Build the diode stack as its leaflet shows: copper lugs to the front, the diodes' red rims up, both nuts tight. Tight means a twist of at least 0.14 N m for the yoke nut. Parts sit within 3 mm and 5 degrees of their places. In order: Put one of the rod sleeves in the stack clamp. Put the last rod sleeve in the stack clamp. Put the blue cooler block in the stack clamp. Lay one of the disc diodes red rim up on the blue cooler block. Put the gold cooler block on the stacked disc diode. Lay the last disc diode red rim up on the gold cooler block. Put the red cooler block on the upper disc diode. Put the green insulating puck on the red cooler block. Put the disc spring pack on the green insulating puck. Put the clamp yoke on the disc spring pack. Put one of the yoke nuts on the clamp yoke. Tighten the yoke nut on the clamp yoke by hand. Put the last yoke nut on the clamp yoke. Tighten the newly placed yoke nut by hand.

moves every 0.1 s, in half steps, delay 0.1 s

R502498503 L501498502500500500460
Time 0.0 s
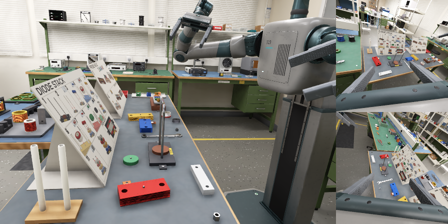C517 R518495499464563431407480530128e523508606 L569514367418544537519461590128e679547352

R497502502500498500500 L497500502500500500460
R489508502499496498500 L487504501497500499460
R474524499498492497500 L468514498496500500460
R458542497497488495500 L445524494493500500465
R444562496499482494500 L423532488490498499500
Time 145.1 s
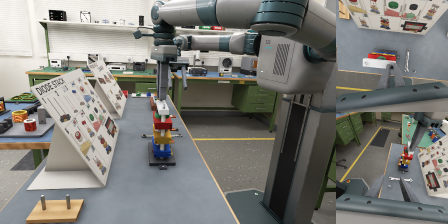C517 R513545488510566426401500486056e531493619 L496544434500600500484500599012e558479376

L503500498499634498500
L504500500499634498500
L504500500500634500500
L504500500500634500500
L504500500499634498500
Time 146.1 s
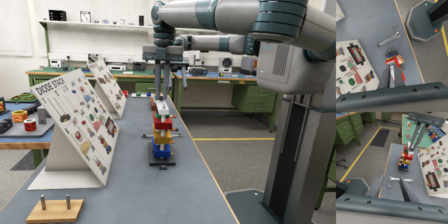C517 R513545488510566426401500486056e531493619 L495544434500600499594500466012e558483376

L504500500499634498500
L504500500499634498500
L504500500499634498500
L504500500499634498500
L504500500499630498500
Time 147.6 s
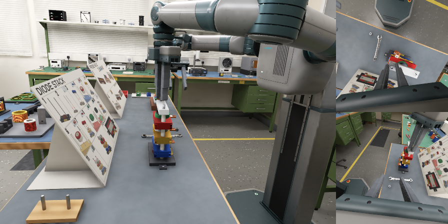C517 R513545488510566426401500486056e531493619 L496545434500600500573500432022e558483376

L503498498500366500500
L503498498500366500500
L502498499500368500500e499492503
L502498499501368502500
L503498501501366502500
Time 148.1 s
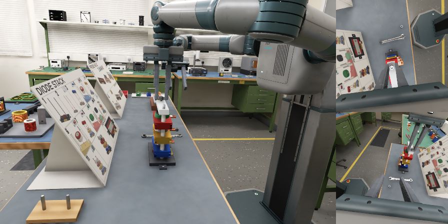C517 R513545488510566426401500486056e531493619 L496545434500600499596500528022e558481376

L504498500500366500500
L502498499500366500500
L502498499500366500500
L502498499499366503500e501488502
L503498501499366503500
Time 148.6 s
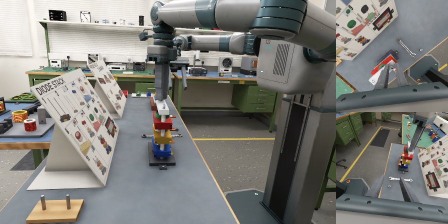C517 R513545488510566426401500486056e531493619 L496545434500600500524500597022e558480376

L503498498500366500500
L504498500500366500500
L502498499500366500500
L502498499500366500500
L502498499501366502500
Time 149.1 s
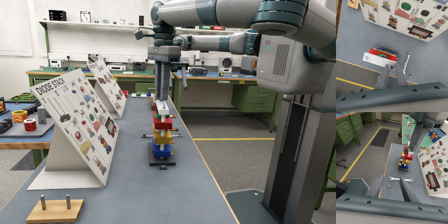C517 R513545488510566426401500486056e531493619 L496545434500600500429501570022e558477376

L503498498499366503500e499484505
L504498500498368501500
L503498501500400500500
L503498501500446500478
L502498499500514500500
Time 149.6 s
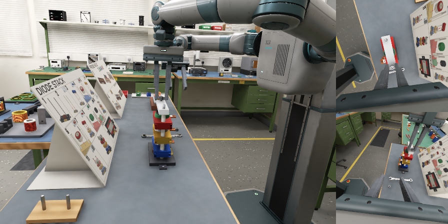C517 R513545488510566426401500486056e531493619 L496545434500600499401500485019e558475377

L503500498500574500500
L503500498500614500500
L503500498500630500500
L503500498499634498500
L503500498499634498500
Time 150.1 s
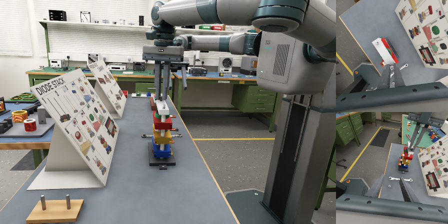C517 R513545488510566426401500486056e531493619 L496545434500600499412500548012e558477376

L503500498499634498500
L503500498500634500500
L503500498500634500500
L502500499500634500500e498508501
L502500499499634498500
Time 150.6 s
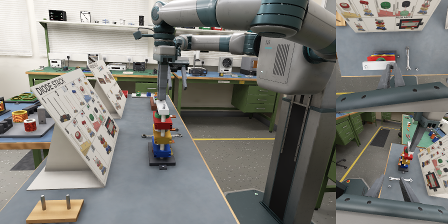C517 R513545488510566426401500486056e531493619 L496545434500600499497501600012e558480376

L502500499499632498500
L502500499499632498500
L502500499500634500500
L503500501500634500500
L503500501500634500500
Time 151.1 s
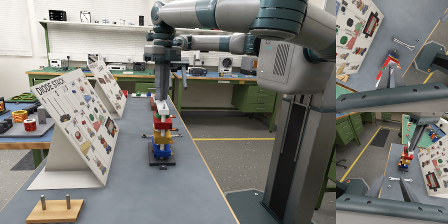C517 R513545488510566426401500486056e531493619 L496545434500600499584501554012e558482376

L503500501499634498500
L503500501501634497500
L504500500501634497500e496506505
L504500500502634499500
L504500500500634500500
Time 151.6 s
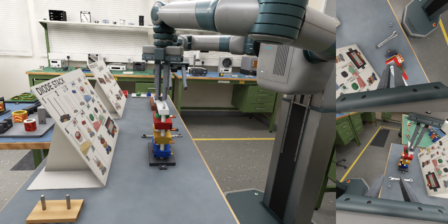C517 R513545488510566426401500486056e531493619 L495545434500600499589500455012e558483376

L504500500499634498500
L504500500499634498500
L504500500499634498500
L504500500499634498500
L504500500499610498500
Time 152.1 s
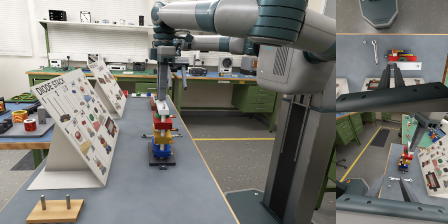C517 R513545488510566426401500486056e531493619 L495545434499600500506500400012e558485376

L504500500499566498500
hold
hold
hold
hold
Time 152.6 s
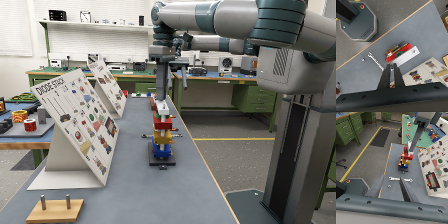C517 R513545488510566426401500486056e531493619 L495545434500600500467499406012e557485376

L504498500500452500510e498496504
L504498500500406500500
L504498500500374500500
L503498498500368500500
L502498499500366500500
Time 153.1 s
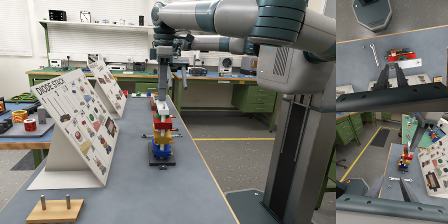C517 R513545488510566426401500486056e531493619 L496545434500600499531499405022e557484376

L502498499501366502500e498494504
L502498499501366502500
L503498498501366502500
L503498498501366502500
L502498499501366502500e498494504
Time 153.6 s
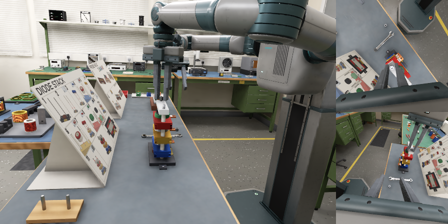C517 R513545488510566426401500486056e531493619 L496545434500600499598500479022e558483376

L503498501501366502500
L503498501500366500500
L503498501500366500500
L502498499500368500500
L503498498501368502500e499488503
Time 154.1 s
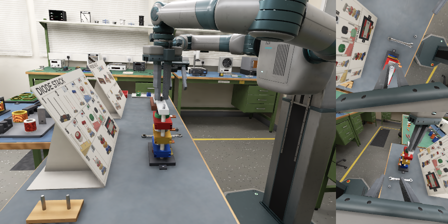C517 R513545488510566426401500486056e531493619 L496545434500600499568500574022e558481376

L503498498501366502500
L503498498501366502500
L502498499500366500500
L502498499500366500500
L503498501498366501500
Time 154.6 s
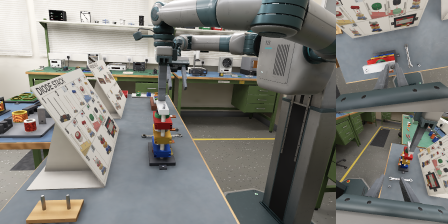C517 R513545488510566426401500486056e531493619 L496545434500600500471500596022e558479376

L503498501498366501500
L503498501500366500500
L502498499501366502500
L503498498501366502500e499488503
L503498498500370500500
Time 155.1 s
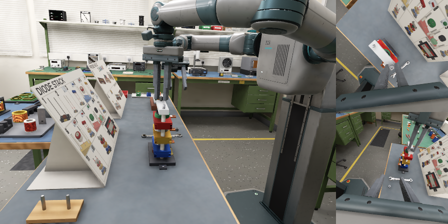C517 R513545488510566426401500486056e531493619 L496545434500600500403500523022e558477376

L503498498500404500500
L502498499500452500478
L503498501500520500500
L504498500500578500500
L504498500500616500500
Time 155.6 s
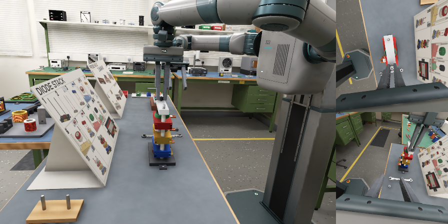C517 R512545488510566426401500486056e531493619 L496545434500600500400500501012e558476376

L504498500500632500500
L504498500500636500500
L504498500500634500500
L504498500500634500500e494506506
L504498500499634498500
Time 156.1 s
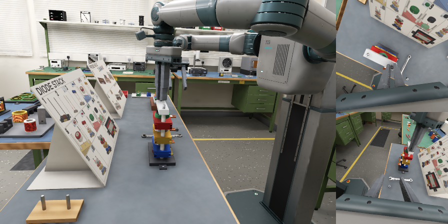C517 R513545488510566426401500486056e531493619 L495545434500600500449500586012e558479376

L504498500499634498500
L504498500499634498500
L504498500499634498500
L504498500500634500500
L504498500499634498500
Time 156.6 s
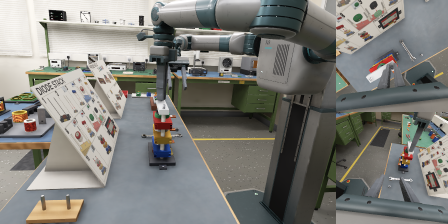C517 R513545488510566426401500486056e531493619 L495545434500600500548501588012e558481376

L504498500499634498500
L503498498499634498500
L503498498499634498500
L503498498499634498500e496506505
L503498498499634498500
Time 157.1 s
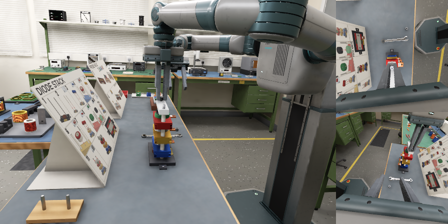C517 R513545488510566426401500486056e531493619 L496545434500600500600500503012e558483376

L503498498499634498500
L503498498499634498500
L503498498499634498500
L503498498499634498500
L503498498499634498500
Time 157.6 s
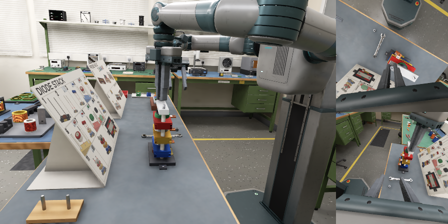C517 R513545488510566426401500486056e531493619 L496545434500600500553500415012e558484376

L503498498499634498500
L504498500499634498500e498502504
L504498500500604500500
L504498500500560500510
L503498498500494500500
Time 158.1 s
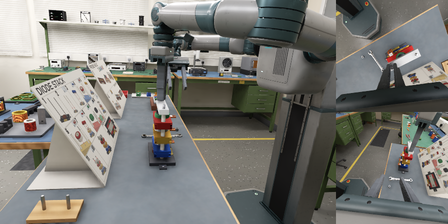C517 R512545488510566426401500486056e531492619 L496545434500600500470500405018e558485376

L503498498500432500500
L502498499500388500500
L502498499500370500500
L503498501500366500500
L503498501500366500500e499494503
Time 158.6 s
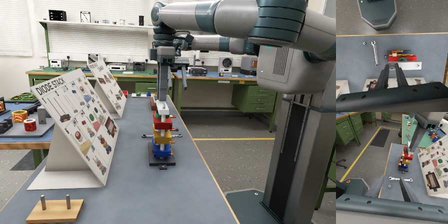C517 R513545488510566426401500486056e531492619 L496545434500600499543500410022e558484376

L503498501500366500500
L502498499501366502500
L502498499501366502500
L503498498501366502500
L503498498500368500500e499492503
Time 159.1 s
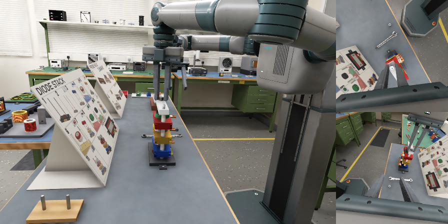C517 R513545488510566426401500486056e531493619 L496545434500600500600500492022e558483376

L503498498500368500500
L502498499500366500500
L503498501501366502500
L503498501501366502500
L503498501500366500500
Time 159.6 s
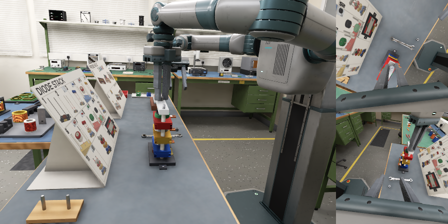C517 R513545488510566426401500486056e531493619 L496545434500600500558500581022e558481376

L502498499500366500500e497488507
L502498499500366500500
L502496499498366501500
L504498500498366501500
L503498501499366503500
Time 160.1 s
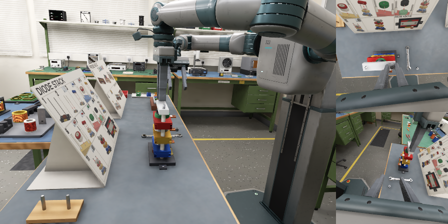C517 R513545488510566426401500486056e531493619 L496545434500600499459501591022e558479376

L502498499501366502500
L503498498501366502500
L503498498500366500500
L503498498500368500500e499486505
L502498499500388500500
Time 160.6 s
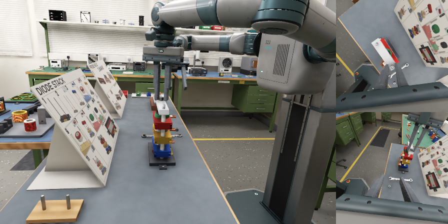C517 R513545488510566426401500486056e531493619 L496545434500600499401500511022e558477376

L502498499500430500500
hold
hold
hold
hold
L503498501500546500478
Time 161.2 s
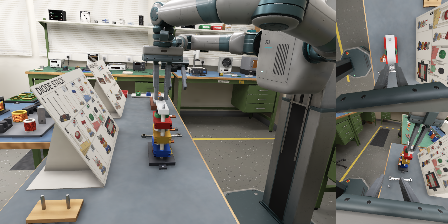C517 R513545488510566426401500486056e531493619 L496545434500600499402500481022e558475377

L503498501500592500500
L503498501500626500500
L503500498500632500500
L503500498500634500500
L503500498500634500500
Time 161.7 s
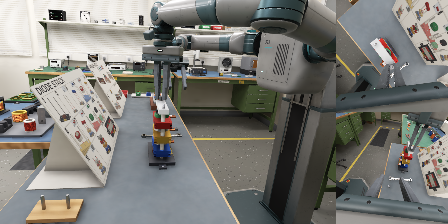C517 R513545488510566426401500486056e531493619 L496545434500600499415500553014e558478376

L503500498500634500500
L502500499500634500500
L502500499500634500500e498508501
L502500499499634498500
L502500499499634498500
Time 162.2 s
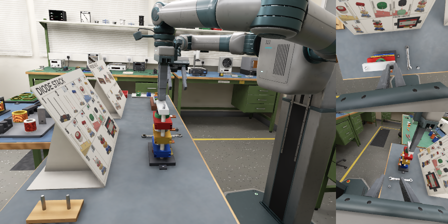C517 R513545488510566426401500486056e531493619 L496545434499600500503500600014e558480376

L502500499499634498500
L502500499500634500500
L503500501500634500500
L503500501500632500500
L503500501499634498500
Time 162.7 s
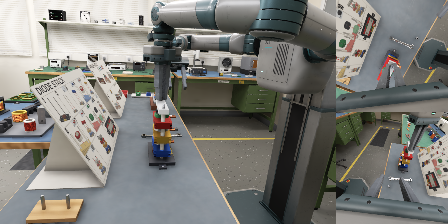C517 R513545488510566426401500486056e531493619 L496545434500600499588501548014e558482376

L503500501499634498500
L503500501499634498500
L503500501501634497500e498504504
L504500500501634497500
L504500500499634498500
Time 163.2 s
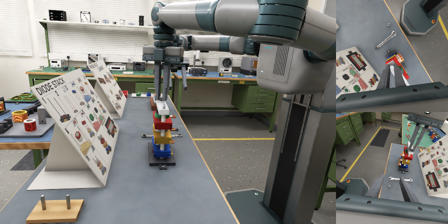C517 R513545488510566426401500486056e531493619 L495545434500600500586500449014e558483376

L504500500499634498500
L504500500499634498500
L504500500499634498500
L504500500499630498500
L504500500499596498500
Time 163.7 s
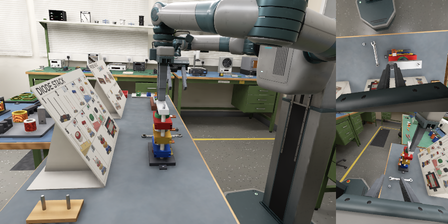C517 R513545488510566426401500486056e531493619 L495545434500600500500500400014e558485376

L504500500499548498510
L504500500500480500508
L503498498500422500500
L503498498500384500500e499490503
L503498498500370500500
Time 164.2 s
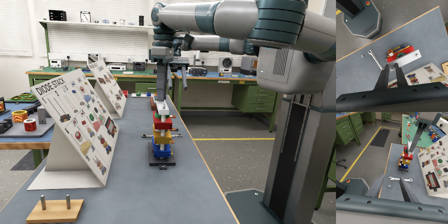C517 R513545488510566426401500486056e531493619 L496546434500600500497500400022e558485376

L502498499500366500500
L503496501501366502500
L502498499501366502500
L502498499501366502500
L502498499500366500500
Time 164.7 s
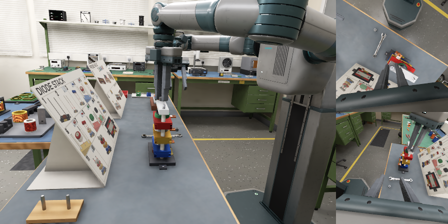C517 R513545488510566426401500486056e531493619 L496546434500600500584500446022e558483376

L502498499500366500500
L504498500500366500500
L504498500501366502500
L503498498501366502500e498488504
L502498499500366500500
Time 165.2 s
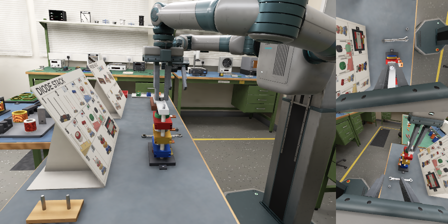C517 R513545488510566426401500486056e531493619 L496546434500600500589500546022e558482376

L502498499500366500500
L503498501500366500500
L502498499499368503500
L503498498499368503500
L503498498500366500500
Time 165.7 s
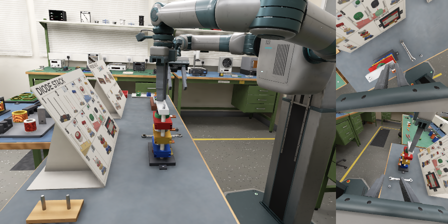C517 R513545488510566426401500486056e531493619 L496546434500600499506501600022e558480376

L503498498500366500500
L502498499500366500500
L503498501499366503500e497488507
L503498501501366502500
L503498501500366500500
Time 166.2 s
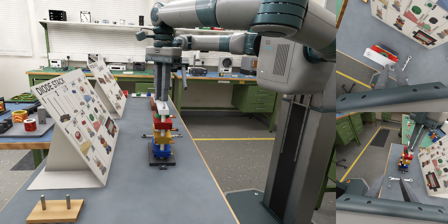C517 R513545488510566426401500486056e531493619 L496546434500600499417500556022e558478376

L502498499500366500500
L502498499500396500500
L503498498500440500478
L503498498500508500500
L503498498500570500500
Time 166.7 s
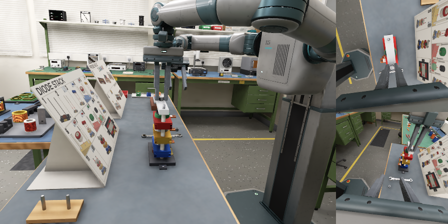C517 R513545488510566426401500486056e531493619 L496546434500600500402500482014e558476377

L504498500500614500500
L504498500500632500500e497508502
L504498500500636500500
L504498500500636500500
L503498498500636500500
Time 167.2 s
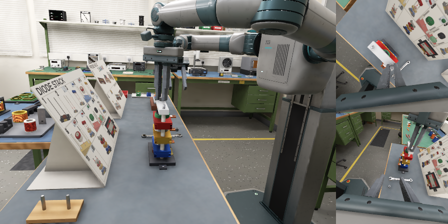C517 R513545488510566426401500486056e531493619 L496546434500600500424500565014e558478376

L503498498499638498500
L503498498499638498500
L503498498499636498500
L504498500499636498500
L504498500499636498500
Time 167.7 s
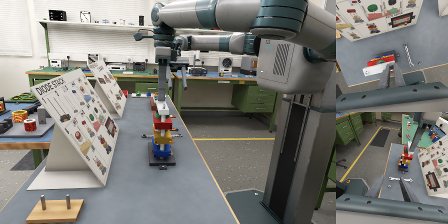C517 R513545488510566426401500486056e531493619 L496546434500600500519500598014e558481376

L504500500499638498500e498504504
L504500500499638498500
L504500500499636498500
L504500500499636498500
L504500500500636500500
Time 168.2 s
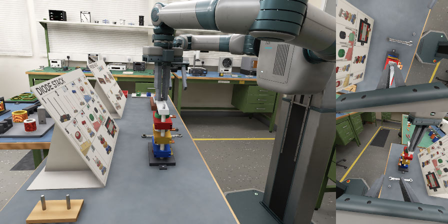C517 R513545488510566426401500486056e531493619 L496546434500600499595500531014e558482376

L504500500500638500500
L504500500499638498500
L504500500499638498500
L504500500499636498500
L504500500499622498500
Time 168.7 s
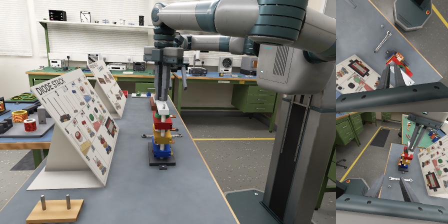C517 R513545488510566426401500486056e531493619 L495546434499600499573500432014e558484376

L504498500499600498500
L504498500499580498500
L504498500499572498500
L504498500499570498500e498500504
L504498500499568498500
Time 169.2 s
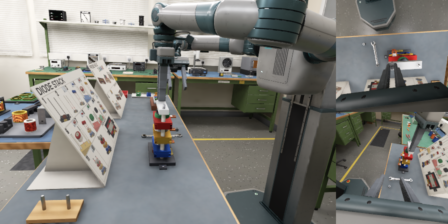C517 R513545488510566426401500486056e531493619 L495546434499600500509500400014e558485376

L504498500499554498500
hold
hold
L504498500500502500500
hold
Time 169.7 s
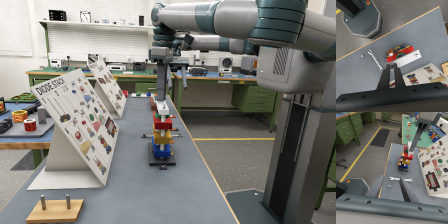C517 R513545488510566426401500486056e531492619 L495546434500600500480500402014e558485376

L504498500500500500510
L504498500500500500508
hold
L502500499500474500500
L501500497500438500500
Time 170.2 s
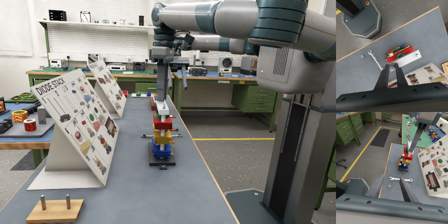C517 R513545488510566426401500486056e531492619 L496546434500600500483499401022e558485376

L502500499500406500500
L502498499500392500500
L503496501500388500500
L502496499501388502500e498494504
L502498499501388502500
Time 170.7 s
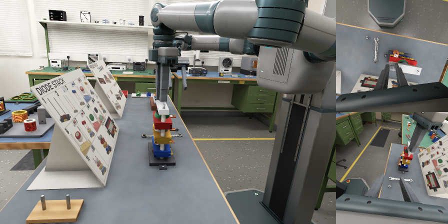C517 R513545488510566426401500486056e531492619 L496546434500600499558499419022e557484376

L503498498501388502500
L504498500500388500500
L504498500500388500500
L503498501500388500500
L502498499501388502500e498492504
